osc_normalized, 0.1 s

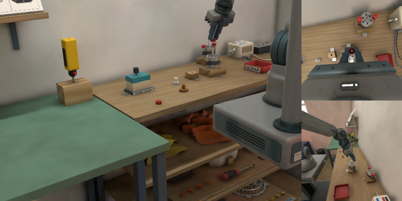R 530 -66 954, 43 -1 -90, -2 -100 0, 19. Camera -677 888 1252, 83 -44 -35, -48 -87 -4

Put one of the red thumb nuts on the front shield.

[-0.032, -0.021, -0.034, -0.009, 0.005, 0.058, 1.00]
